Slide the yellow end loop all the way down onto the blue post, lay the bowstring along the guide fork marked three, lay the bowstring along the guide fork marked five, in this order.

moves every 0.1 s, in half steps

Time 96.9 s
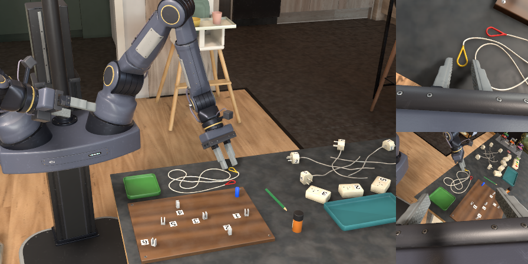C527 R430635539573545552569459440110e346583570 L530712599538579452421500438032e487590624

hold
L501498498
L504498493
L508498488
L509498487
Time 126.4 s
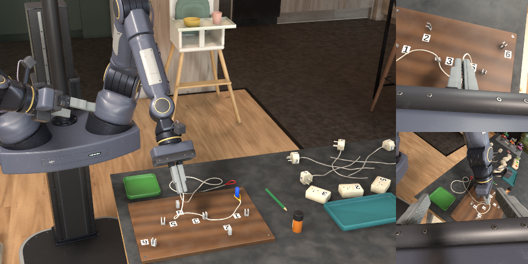C527 R429635539573545552569459440110e346583571 L492691527525577441408500461002e458585608

L485542490498506499500e595532501
L477530493498520499500e581530507
L467524501500532500500e575526515
L468518506499540502500e569524521
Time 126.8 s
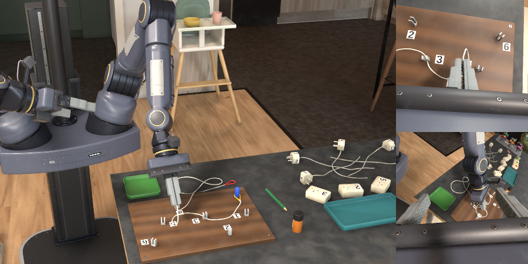C527 R429635539573545552569459440110e346583571 L488698526519577439404501472002e476591610

L469514508499542502500e562524523
L472514508500540500500
L475512507500536500500
L485506505500522500500
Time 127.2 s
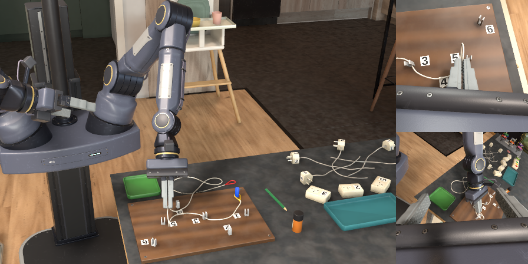C527 R429635539573545552569459440110e346583571 L482701527501577436400501500002e487595614

hold
hold
hold
L497502492496500502500
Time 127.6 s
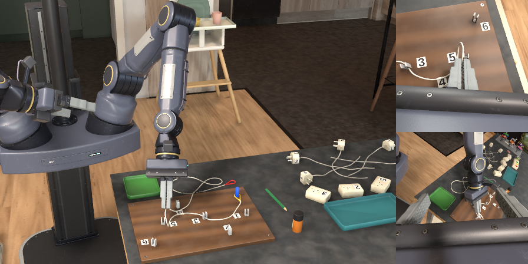C527 R429635539573545552569459440110e346583571 L482702527498577436400501503002e488596615

L495504482493498502500
L494506476493498502500
L493504475492500501500
L493502478
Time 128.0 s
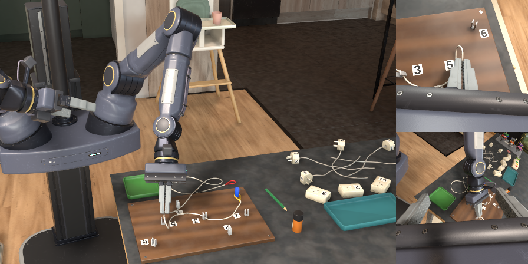C527 R429635539573545552569459440110e346583571 L481703523498574432400500503002e493601613

L493500481494500500500
L492500485
L495502493
L497502495
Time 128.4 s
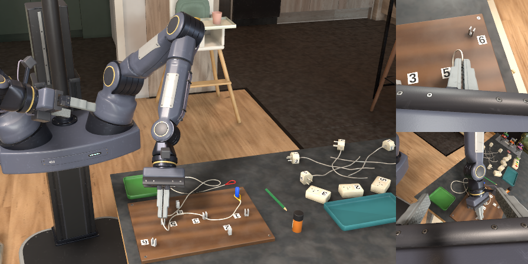C527 R430635539573545552569459440110e346583571 L480703519498572431400499503002e494603612

L498504493
L498506493
L499508492
L499508492
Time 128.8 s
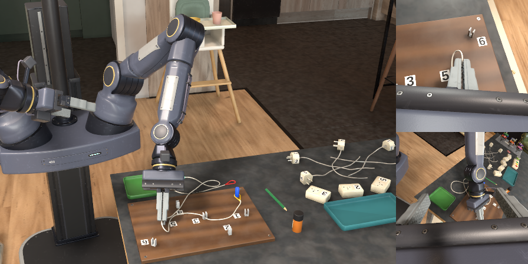C527 R429635539573545552569459440110e346583571 L479705518498572431400499503002e494605610

L499510492
L498514487
L500516484
L499510489
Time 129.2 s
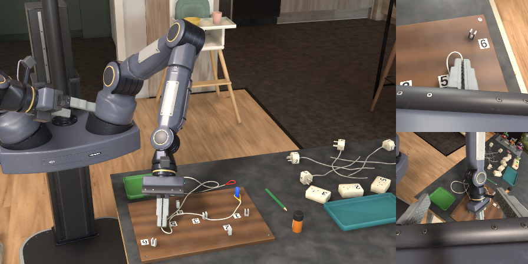C527 R429635539573545552569459440110e346583571 L479708515498572431400499503002e494608607

hold
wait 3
L499500502500500500512
hold
hold
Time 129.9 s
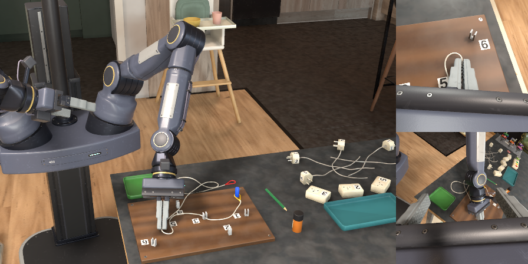C527 R429635539573545552569459440110e346583571 L479709514498572431400499503002e494608606

hold
L500494503
L499474507
L494452513500498500500
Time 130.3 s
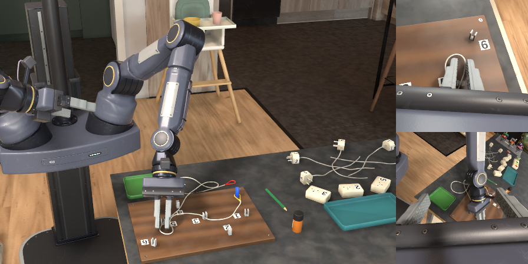C527 R430635539573545552569459440110e346583571 L480707515497572431400499503014e494607607

L481436528501494498500
L465432544503490500536
L453434557506486500500
L445440563506482500500
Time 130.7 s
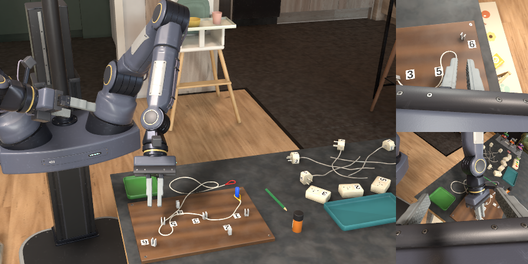C527 R429635539573545552569459440110e346583571 L473694523502573432400499497014e481592614

L442444563506482500500
L445448563506482500500
L454456553506484500500
L467470541506488500500
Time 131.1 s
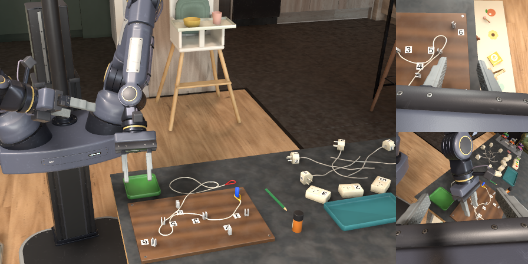C527 R429635539573545552569459440110e346583570 L462683535510576435401500484050e462579623

L483484522
hold
hold
hold
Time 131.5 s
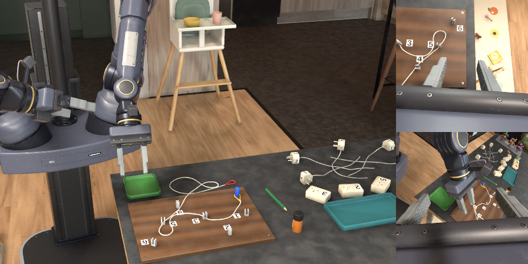C527 R429635539573545552569459440110e346583570 L460681537512577437402500482050e458577626

hold
hold
L499500502
hold
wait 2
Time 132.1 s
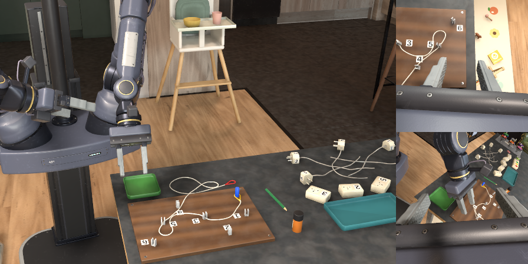C527 R429635539573545552569459440110e346583570 L460681537512577437402500482050e458577626

hold
hold
hold
hold
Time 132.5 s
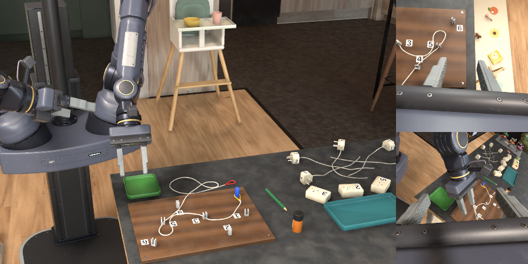C527 R429635539573545552569459440110e346583570 L460681537512577437402500482050e458577626

hold
hold
hold
hold
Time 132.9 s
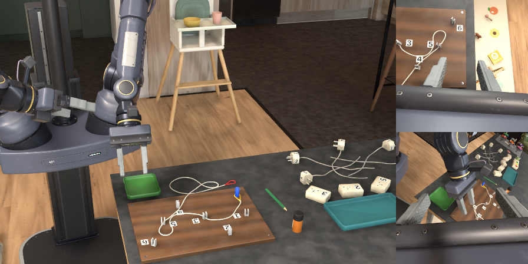C527 R429635539573545552569459440110e346583570 L460681537512577437402500482050e458577626

done
